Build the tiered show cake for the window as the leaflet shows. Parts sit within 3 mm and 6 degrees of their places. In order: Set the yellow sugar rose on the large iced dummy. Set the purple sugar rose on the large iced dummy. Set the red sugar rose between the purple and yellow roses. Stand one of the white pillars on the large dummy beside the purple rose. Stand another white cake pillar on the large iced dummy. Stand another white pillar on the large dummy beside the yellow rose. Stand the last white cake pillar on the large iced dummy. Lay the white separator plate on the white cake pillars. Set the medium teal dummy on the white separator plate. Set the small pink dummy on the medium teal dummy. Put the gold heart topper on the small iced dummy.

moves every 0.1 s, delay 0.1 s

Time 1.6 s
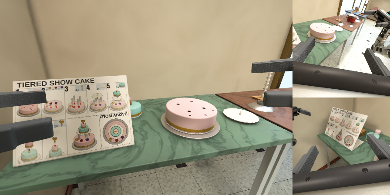C521 R549514307413516547543478587110e610576278 L467520293579511560561498420110e407584251 E478521

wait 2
L502500502499501500500
L505500505497502501500
L508499508495503502500
L512499510492505503500
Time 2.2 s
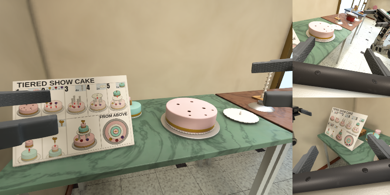C521 R549514307413516547543478587110e610576278 L469520295581515557558495419110e407581254 E478521

L515500512490505505500
L518501514489505506500e498474518
L520503516487505508500e498469518
L520504518485504510500e500465519
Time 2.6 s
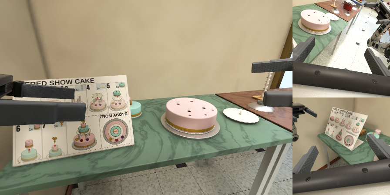C521 R549514307413516547543478587110e610576278 L477521301583531547552486416110e407570262 E478521

L520506519484502511500e502461519
L519508520484500513500e504458518
L516509521484497515500e504454515
L511509522484494517500e505451512
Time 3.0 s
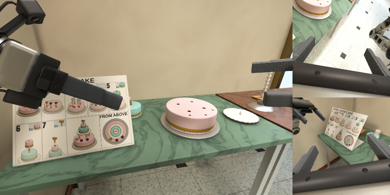C521 R549514307413516547543478587110e609576278 L485524310574557535556477421110e408551270 E478521

L505510523484491517500e507450510
L499508523486488517500e508450505
L492504522488486517500e510451502
L486500522490483516500e512453499
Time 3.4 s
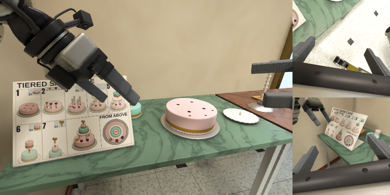C521 R549514307413516547543478587110e609576278 L485528320550581530574478437110e412530272 E478521

L482496521492482515500e512456496
L478492518494481513500e511459493
L476488516496481512500e511463491
L475486513498482510500e511468491
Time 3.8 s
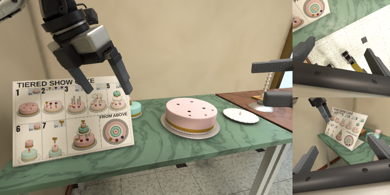C521 R549514307413516547543478587110e610576278 L476524328523592531592490463110e417512270 E478521

L478485509499484508500e509474491
L480485507500487506500e508479492
L484487505500490504500e506483493
L489491503500493503500
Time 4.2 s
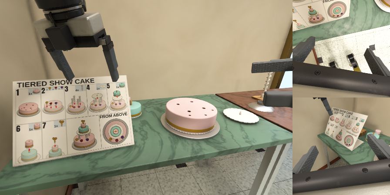C521 R549514307413516547543478587110e610576278 L467518331508594533598498483110e421502266 E478521

L494495501501496502500
L498498501
hold
hold
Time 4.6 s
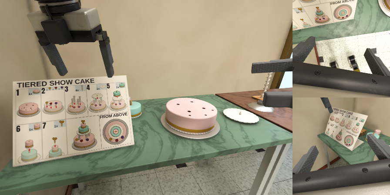C521 R549514307413516547543478587110e609576278 L465517332505594534599500486110e422501266 E478521

hold
R500498500 L501499500
R500495500e500495500 L500495500e500494499
R500490500e500490500 L500489499e500488499
R500485500e499485500 L500484499e499484500
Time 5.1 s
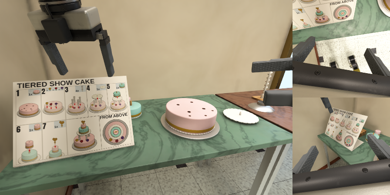C521 R549514307413516547543478588110e610576278 L465516332505594535599500486110e422500265 E478521

R500480500e500480500 L500481500e500481500
R500476500e502476501 L500477501e502478500
R500474500e503474501 L500474500e504477500
R500477500e501477500 L500477500e502478500
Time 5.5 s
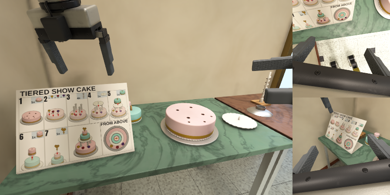C521 R549512308413516547543478588110e611574279 L465515332505594534599500486110e423499265 E478521

R500480500e500480500 L500480500e500479500
R500481500e500481500 L500481500e500480500
R500481500e500481500 L500481500e500481500
R500482500e499482500 L500482500e500481501
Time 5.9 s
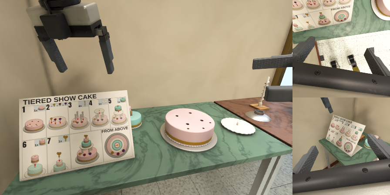C521 R549512307413516547543478588110e611574279 L465515332505594534599500486110e423499265 E478521

R500481500e499481500 L500481500e500481500
R500481500e500481500 L500480500e500481500
R500481500e500481500 L500481500e500481500
R500482500e499482499 L500482500e500481500
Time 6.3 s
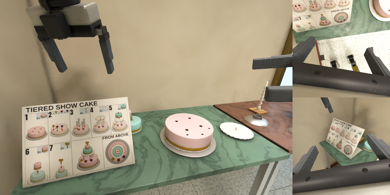C521 R549512307413516547543478588110e611574279 L465515332505594534599500486110e423499265 E478521

R500481500e500481500 L500481500e500480500
R500481500e500481500 L500481500e500481500
R500480500e500481500 L500481500e500481500
R500480500e500480500 L500481500e500481501
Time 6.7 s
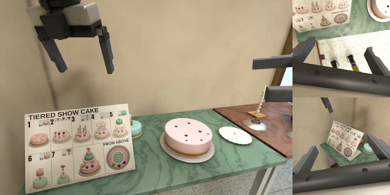C521 R549512307413516547543478588110e611574279 L465515332505594534599500486110e423499265 E478521

R500481500e499481500 L500481500e500481500
R500481500e500481500 L500480500e500480500
R500481500e500481500 L500480500e500480500
R500481500e500481500 L500481500e500481500
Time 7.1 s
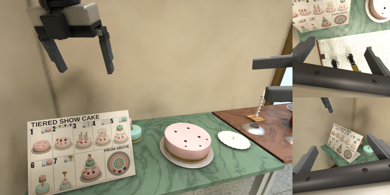C521 R549512307413516547543478588110e611574279 L465515332505594534599500486110e423499265 E478521

R500482500e499482500 L500482500e500482500
R500483500e499483499 L500483500e499482501
R500486500e497487498 L500487500e496483501
R500491500e497492498 L500492500e497488500
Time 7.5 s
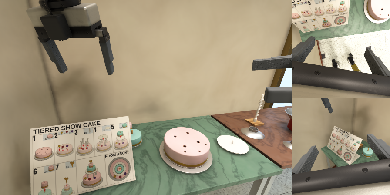C521 R549513307413516547543478587110e610576278 L465516332505594535599500486110e422500265 E478521

hold
hold
hold
hold
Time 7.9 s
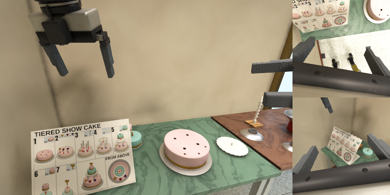C521 R549514307413516547543478587110e610576278 L465517332505594534599500486110e421500265 E478521

hold
L500499500 B500500499
B500500492
B500500479
R501500500 B500500464
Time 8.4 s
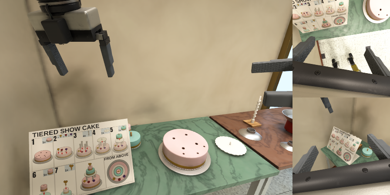C521 R549514307413516547543478587110e610576278 L465517332505594534599500486110e422500265 E478521

B500500451
L502500500 B500500441
R501500499 B500500434
B500500430
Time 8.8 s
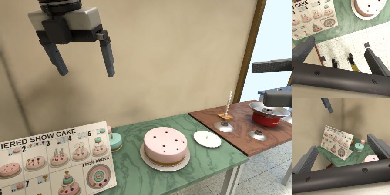C521 R549514307413516547543478587110e610576278 L466517332505594534599500486110e422500265 E478521

B500500429
B500500432
B500500438
B500500447
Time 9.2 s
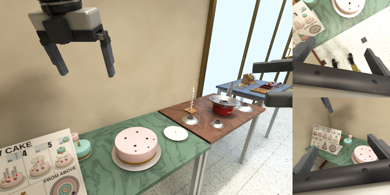C521 R549514307413516547543478587110e609576278 L466517332505594534599500486110e422500265 E478521

B500500459
B500500473
R499499501 L499500500 B500500488
R498499501 L498500500 B506500495
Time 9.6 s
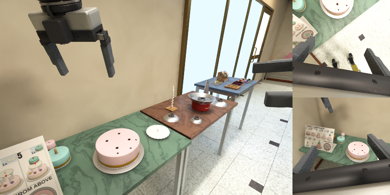C521 R549514307413516547543478587110e609576278 L466517332505594534599500486110e422500265 E478521

B519500494
R499501502 B534500489
B546499484
B554499480
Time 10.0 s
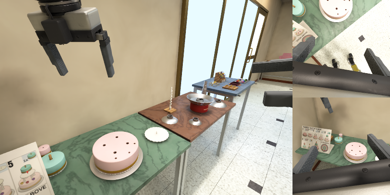C521 R549514308413516547543478587110e610576278 L466517332505594535599500486110e422500265 E478521

B557499479
R500500500 B555499480
B549499482
B538499486
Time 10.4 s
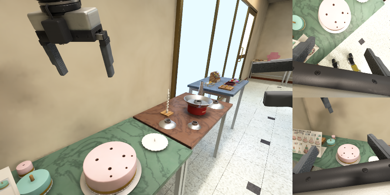C521 R549514307413516547543478588110e610576278 L465517332505594534599500486110e422500265 E478521

B524500491
B509500496
B501500499
B500500500
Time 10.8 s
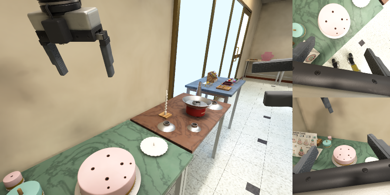C521 R549514307413516547543478588110e610576278 L466517332505594534599500486110e422500265 E478521

hold
B503500499
B505500498
R500500500 B506500498
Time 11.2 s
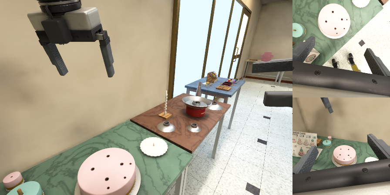C521 R549514307413516547543478587110e610576278 L466516332505594535599500486110e422500266 E478521

B506500498
B507500498
B508500497
B508500497
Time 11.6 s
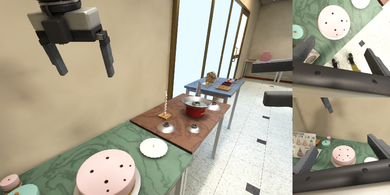C521 R549514307413516547543478587110e610576278 L465516332505594535599500486110e422500265 E478521

B508500497
B509500497
B510500496
B510500496
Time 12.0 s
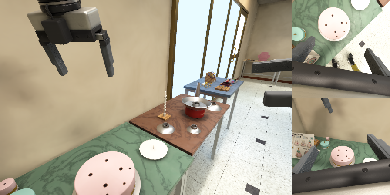C521 R549514307413516547543478587110e610576278 L465516332505594535599500486110e422500265 E478521

B510500496
B510500497
B511500497
B511500496
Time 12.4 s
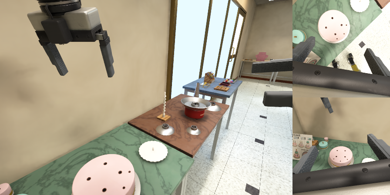C521 R549514307413516547543478587110e610576278 L465516332505594535599500486110e422500265 E478521

B511500496
B510500496
B510500496
B510500496
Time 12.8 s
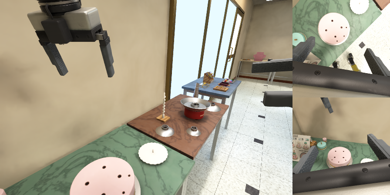C521 R549514307413516547543478587110e610576278 L465517332505594535599500486110e422500265 E478521

B510500496
B509500497
B509500497
B509500497
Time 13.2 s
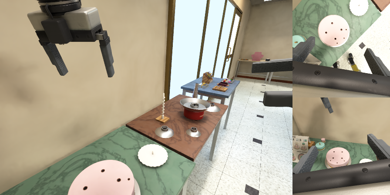C521 R549514307413516547543478587110e610576278 L465517332505594535599500486110e422500265 E478521

B508500497
B507500497
B506500498
B505500498
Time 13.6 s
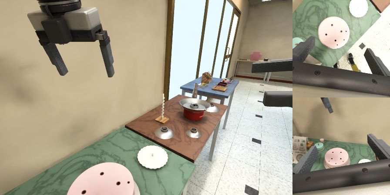C521 R549514307413516547543478587110e610576278 L465517332505594534599500486110e422500265 E478521

B505500498
B504500499
B503500499
hold
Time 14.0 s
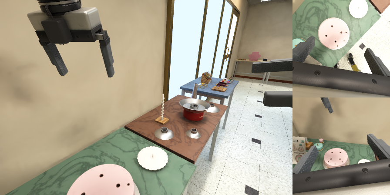C521 R549514307413516547543478588110e610576278 L465517332505594534599500486110e422500265 E478521

B501500500
hold
hold
hold
